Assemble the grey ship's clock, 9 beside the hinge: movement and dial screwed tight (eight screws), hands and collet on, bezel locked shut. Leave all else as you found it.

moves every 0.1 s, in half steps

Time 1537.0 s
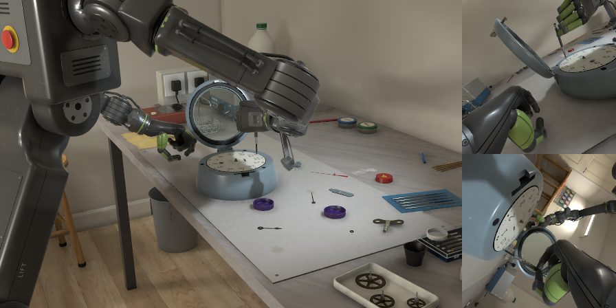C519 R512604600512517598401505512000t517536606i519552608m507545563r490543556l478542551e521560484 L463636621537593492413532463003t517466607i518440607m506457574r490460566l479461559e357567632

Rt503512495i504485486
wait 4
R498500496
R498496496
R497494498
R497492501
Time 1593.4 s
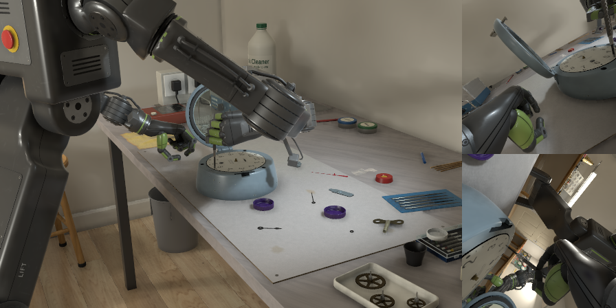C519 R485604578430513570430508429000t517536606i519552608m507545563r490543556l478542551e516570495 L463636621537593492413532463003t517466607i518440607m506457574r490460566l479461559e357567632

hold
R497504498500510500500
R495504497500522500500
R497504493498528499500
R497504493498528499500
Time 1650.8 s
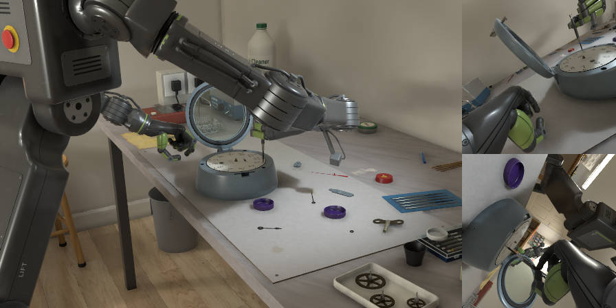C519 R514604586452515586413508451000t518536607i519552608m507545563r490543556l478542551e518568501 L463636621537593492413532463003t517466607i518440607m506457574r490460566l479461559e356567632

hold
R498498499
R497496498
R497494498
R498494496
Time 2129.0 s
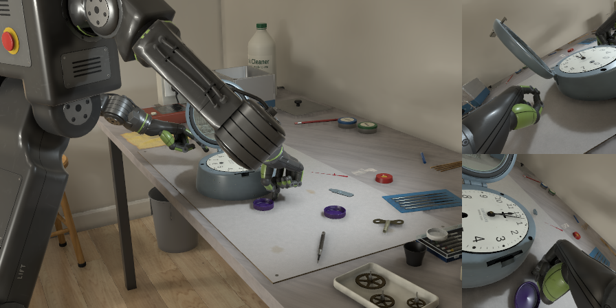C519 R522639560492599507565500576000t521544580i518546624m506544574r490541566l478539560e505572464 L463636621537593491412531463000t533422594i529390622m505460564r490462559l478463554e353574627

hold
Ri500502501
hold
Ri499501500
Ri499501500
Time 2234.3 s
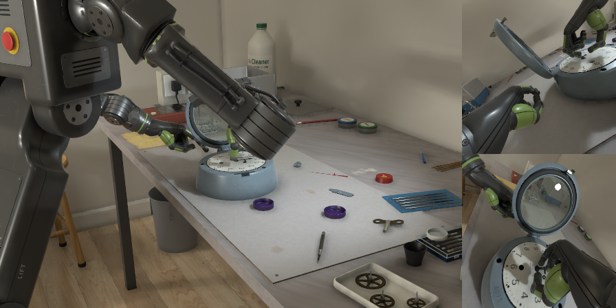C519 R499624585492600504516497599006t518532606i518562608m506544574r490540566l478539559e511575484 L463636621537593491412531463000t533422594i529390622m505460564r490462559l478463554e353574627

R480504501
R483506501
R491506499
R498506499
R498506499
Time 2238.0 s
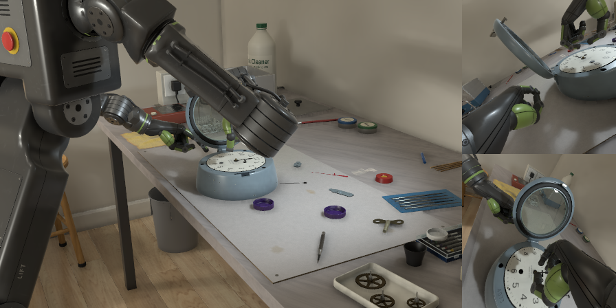C519 R497618585493600504516497599006t518532606i518562608m506544574r490540566l478539559e512574484 L463636621537593491412531463000t533422594i529390622m505460564r490462559l478463554e353574627

hold
R498498499
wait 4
R542498499500496500500
R582498499500492500500
R601498500500490500500
R601498500500490500500
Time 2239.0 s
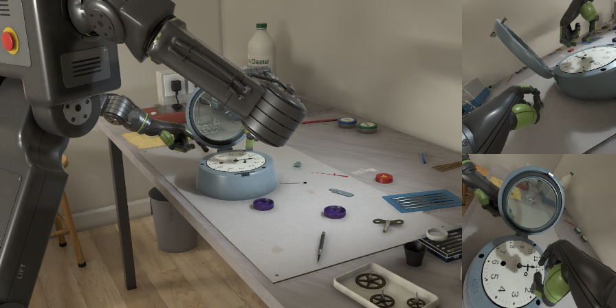C519 R511619585492600503511498599006t518532606i518562608m506544574r490540566l478539559e516568484 L463636621537593491412531463000t533422594i529390622m505460564r490462559l478463554e353574627

R599496499500490500500
R595498498500492500500
R586510497500492500500
R572524500500494500500
R549540499500496500500
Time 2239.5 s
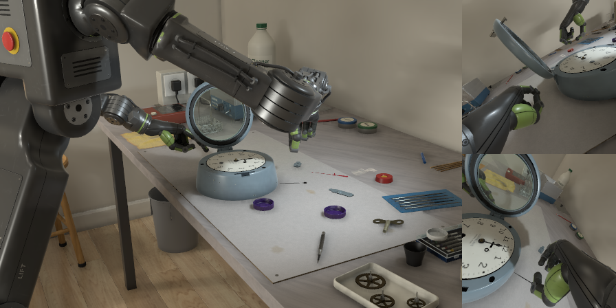C519 R536621585491600502504498600006t518532606i518562608m506544574r490540566l478539559e520565488 L463636621537593491412531463000t533422594i529390622m505460564r490462559l478463554e353574627

R530548498
R523554498
R518552498
R513546499
R507538500
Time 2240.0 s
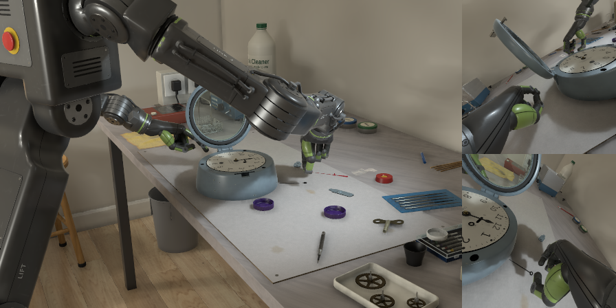C519 R543635585491600502503498600006t518532606i518562608m506544574r490540566l478539559e517570494 L463636621537593491412531463000t533422594i529390622m505460564r490462559l478463554e353574627

R502532501
R498526499
R498512499
R498502499
hold
hold
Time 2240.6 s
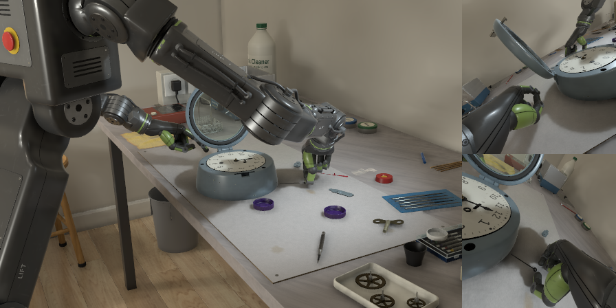C519 R544641585491600502503498600006t518532606i518562608m506544574r490540566l478539559e515573497 L463636621537593491412531463000t533422594i529390622m505460564r490462559l478463554e352574627

hold
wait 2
R493500500500504500500
R487502501500506500500
R488504499
R493504500501502498500
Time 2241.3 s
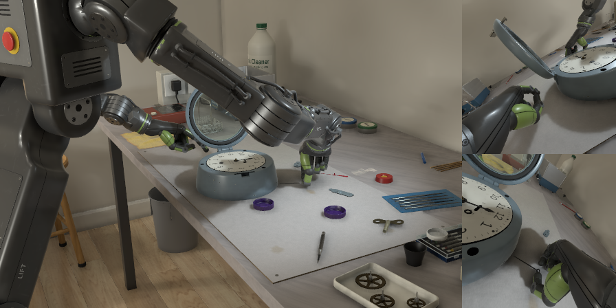C519 R542642585491600502505498600006t518532606i518562608m506544574r490540566l478539559e515573496 L463636621537593491412531463000t533422594i529390622m505460564r490462559l478463554e353574627

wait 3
R500498500
hold
R498500499
hold
R498502499
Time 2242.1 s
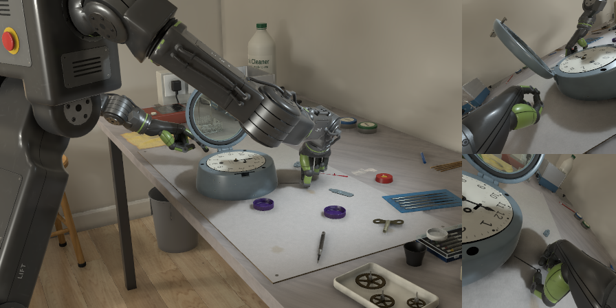C519 R542643585492600503506498600006t518532606i518562608m506544574r490540566l478539559e514573496 L463636621537593491412531463000t533422594i529390622m505460564r490462559l478463554e353574627

hold
R498498499
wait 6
R498500499
R497502498i499500500
Rt499500501
hold
R497502501t500499501
hold
hold
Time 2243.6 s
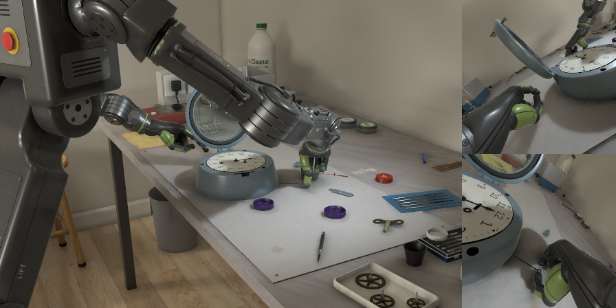C519 R542643585492600503506498600006t517532606i518562608m506544574r490540566l478539559e514573496 L463636621537593491412531463000t533422594i529390622m505460564r490462559l478463554e353574627

R498502499497500501500
R498502499494500501500
hold
Rt500499502
hold
hold
hold
Rt500499501
R497504498
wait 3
R497504498497500501500i499500501
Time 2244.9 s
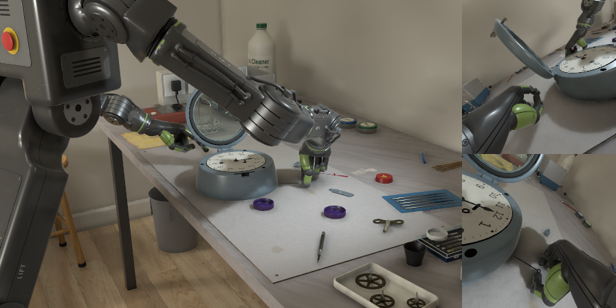C519 R542643585491600501506500600006t518532606i518562608m506544574r490540566l478539559e515573497 L463636621537593491412531463000t533422594i529390622m505460564r490462559l478463554e353574627

R497504498496500499500
hold
R497504498
hold
hold
Ri499501501
hold
Rt499500500
hold
hold
Ri499502501
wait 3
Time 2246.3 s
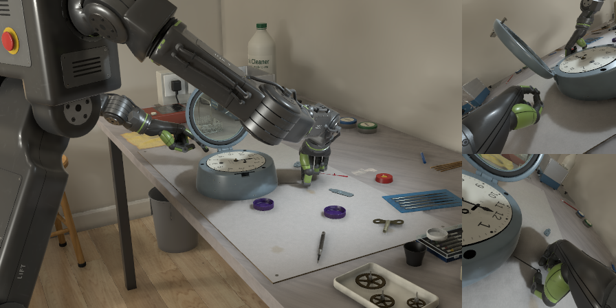C519 R542643585491600499506501600005t517532606i518561607m506544574r490540566l478539559e515573497 L463636621537593491412531463000t533422594i529390622m505460564r490462559l478463554e353574627

R497504498502500501500t500500501
Ri499502502
Rt501500501
R497504498500500500500
Rt501499500
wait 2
Rt500504500i500496500
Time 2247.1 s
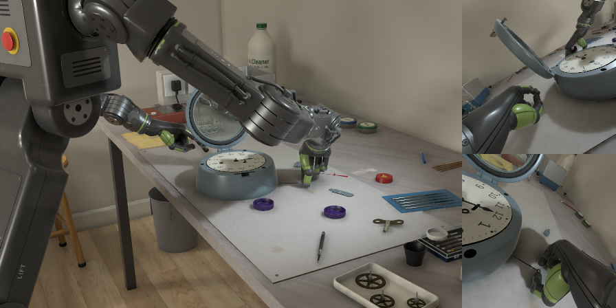C519 R542643585491600501506500600005t518532606i518561608m506544574r490540566l478539559e515573497 L463636621537593491412531463000t533422594i529390622m505460564r490462559l478463554e353574627

Ri501495500
Rt500504500
Ri501495500
hold
Rt500497500i500496500
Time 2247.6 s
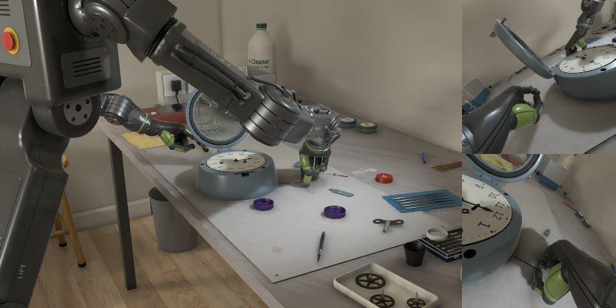C519 R542643585491600500506500600000t518537606i519554607m506544574r490540566l478539559e515573497 L463636621537593491412531463000t533422594i529390622m505460564r490462559l478463554e353574627

R497504498t500498500i499500500
Rt500501499i500498499m500500498r500500498l501500499
R498504496t500504499i500498499m500500497r500500497l501500497
R498504496m500500497
Ri500498500m500500497r500500497l501500497
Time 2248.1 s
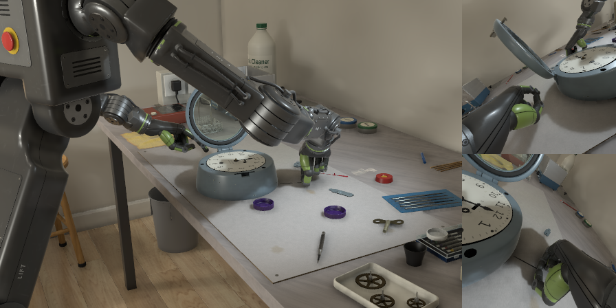C519 R542643585491600500506500600000t518538605i519551606m506544571r491540563l479539557e515573497 L463636621537593491412531463000t533422594i529390622m505460564r490462559l478463554e353574627

Rm500500497r500500497
Rm500500497l500500498
Rt500503499m500500497r499500497l500500498
hold
R497504498i500499500m500500497r500501497l500501498
hold
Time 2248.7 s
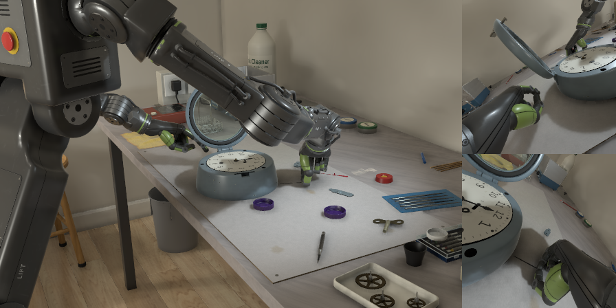C519 R542643585491600500506500600000t518538605i520551606m507544566r490540559l479540553e515573497 L463636621537593491412531463000t533422594i529390622m505460564r490462559l478463554e353574627

hold
R498494499t500502500m500501499r499501499l500501499
R498492499i500500501r499501500l500501500
R497492501m500500501r500501501l500500501
Rt500501500i500499500m500499502r500500502
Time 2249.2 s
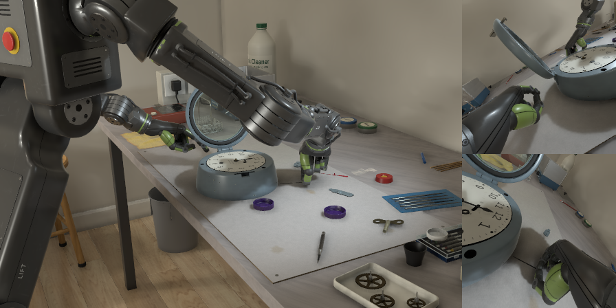C519 R542643585491600500506500600000t518539605i519551607m507545565r490542558l478541552e515573497 L464636621537593491412531463000t533422594i529390622m505460564r490462559l478463554e353574627

Ri500499500m500499503r500500502l501499502
hold
Rm500500502r500500501l500500502
Rr500500501l500500501
R498492499m500500501
R498486499m500500501r500499501l501500501
R498486499
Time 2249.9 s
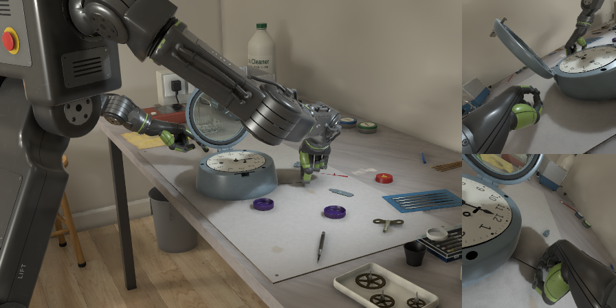C519 R542641585491600500506500600000t518538606i519551607m507543568r490541561l479540555e515572496 L463636621537593491412531463000t533422594i529390622m505460564r490462559l478463554e353574627

hold
hold
R502500497m500500501
R506500494503500499500t501500500i500501500r500500501l500500501
R506500494t500497500i499505500m500500502r500500502l500500502
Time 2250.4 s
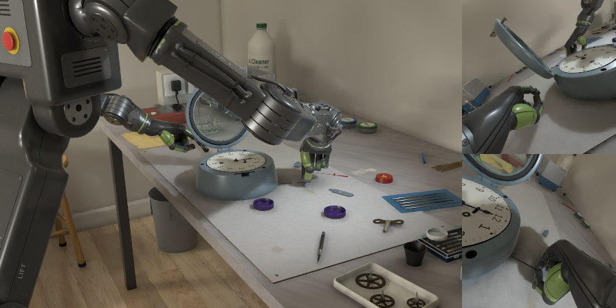C519 R543641585491600501506500600000t518538606i519551607m507543569r490541562l479540556e515572496 L463636621537593491412531463000t533422594i529390622m505460564r490462559l478463554e353574627

R507502493503500499500t500495501i499509501r500501503
R509502494504500501500t500495501i499508501m499500502r500500502l500500502
R506500494m499500502r500500502
R502498497503500499500m500500502
R501498498501500498500m500500502r500499501l500499501
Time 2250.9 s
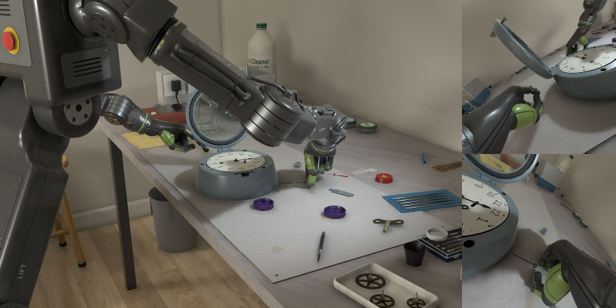C519 R545642584491600504506497600004t518533607i518561608m506543572r490541565l478540559e515573495 L463636621537593491412531463000t533422594i529390622m505460564r490462559l478463554e353574627

Rm500500502r500499501
hold
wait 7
R493498503500498500500
R488498507500494500500
R486498507500494500500
